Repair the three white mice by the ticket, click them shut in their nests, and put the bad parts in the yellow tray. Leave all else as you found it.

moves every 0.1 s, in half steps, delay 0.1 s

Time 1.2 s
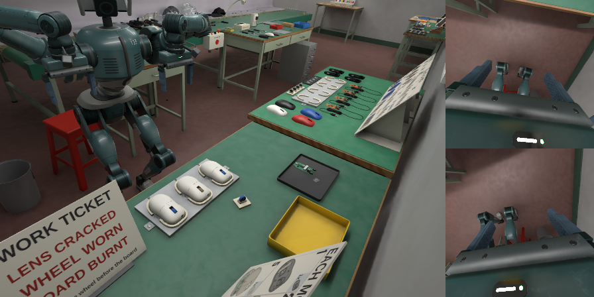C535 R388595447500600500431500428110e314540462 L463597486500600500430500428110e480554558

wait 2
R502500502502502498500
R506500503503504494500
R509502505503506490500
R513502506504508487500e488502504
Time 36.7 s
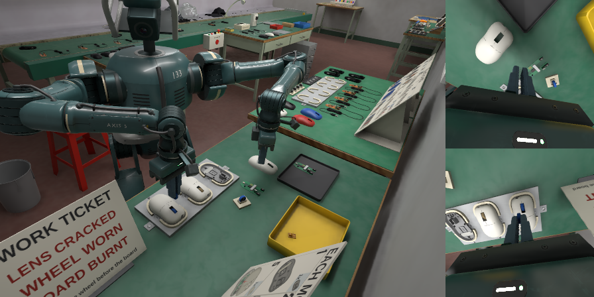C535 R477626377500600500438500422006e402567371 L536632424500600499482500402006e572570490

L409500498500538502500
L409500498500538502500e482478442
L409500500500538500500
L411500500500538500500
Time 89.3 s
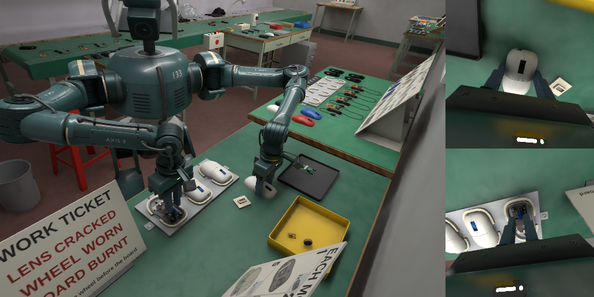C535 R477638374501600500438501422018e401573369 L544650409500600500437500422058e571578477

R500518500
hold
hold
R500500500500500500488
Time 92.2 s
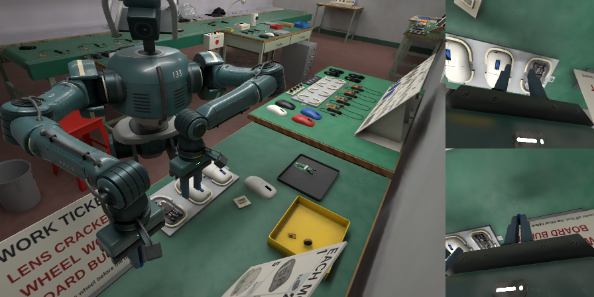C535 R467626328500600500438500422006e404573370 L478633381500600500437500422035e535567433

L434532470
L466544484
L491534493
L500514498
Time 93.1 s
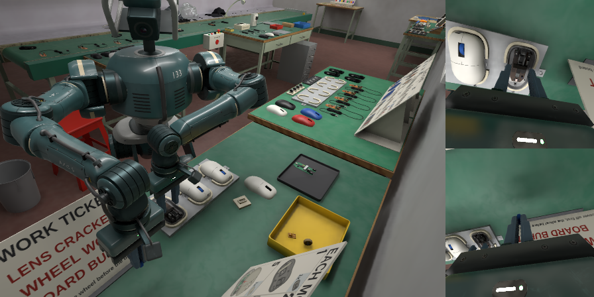C535 R467626328500600500438500422006e404573370 L471640378500600500437500422035e526572428

L502526500
L502528500
L500518500
L500510500
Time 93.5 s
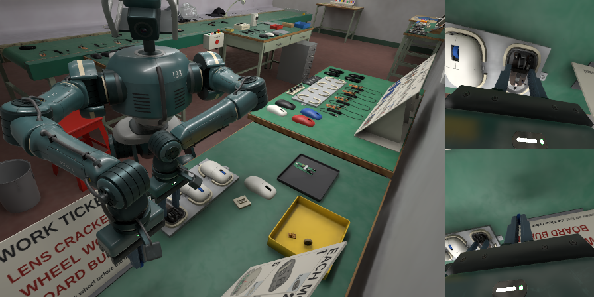C535 R467626328500600500438500422006e404573370 L472645378500600500437500422035e526574427

hold
hold
L500500500500500500483
hold
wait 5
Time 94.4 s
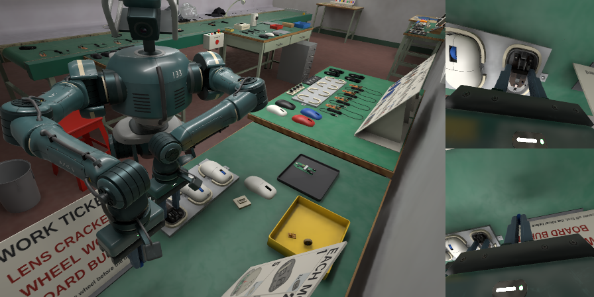C535 R467626328500600500438500422006e404573370 L472645377500600500437500422029e526575427

hold
hold
hold
L500474500
L504448499
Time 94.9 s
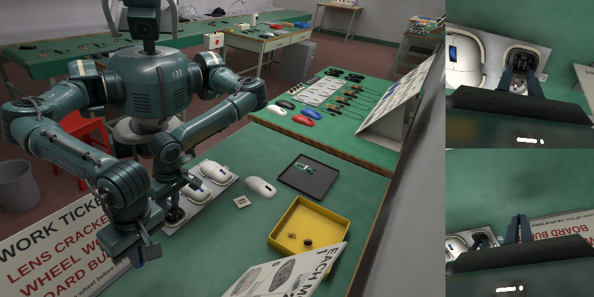C535 R467626327500600500438500422006e404573370 L472642377500600500437500422029e526574427

R500498500 L530438498
L560444496
R502500500 L584466497
L600486495e557494535
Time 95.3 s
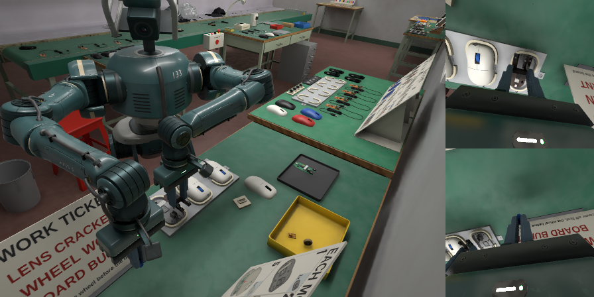C535 R467626327500600500438500422006e404573370 L482632377500600500437500422029e533569432

L608500496e555498535
L606500494
L606500494
L606502496
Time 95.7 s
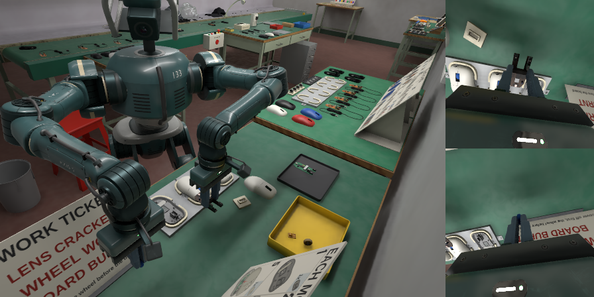C535 R467626327500600500438500422006e405573370 L505632376500600500437500422029e544569440

L606502496
L606500494
L608498494500498500500
L606500496
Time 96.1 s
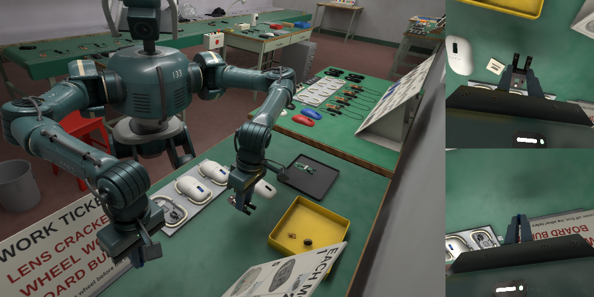C535 R467626327500600500438500422006e405573370 L531632374499600500438500422029e552572446

L604500496
L606500494
L606500494
L606500494
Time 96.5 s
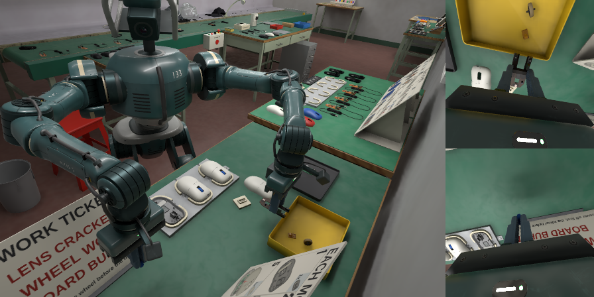C535 R467626327500600500438500422006e405573370 L553632373499600500438500422029e555575448

L604502494
L598506495
L568522497
L536536497
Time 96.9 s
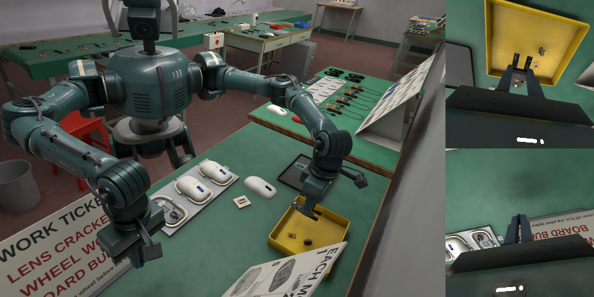C535 R467626327500600500438500422006e405573370 L570634372499600500438500422029e553578446

L514530496
hold
hold
hold
hold
